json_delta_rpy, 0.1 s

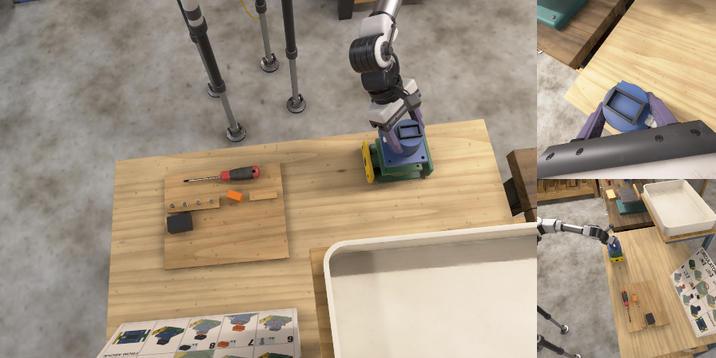R 821 126 150, 58 22 -78, 35 -94 0, 67. Base. Camera 1072 -254 995, -34 6 -94, 43 90 -9

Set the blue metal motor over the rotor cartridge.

{"arm": {"position": {"x": 0.0, "y": 0.1, "z": -1.8}, "grip": 0.52}}
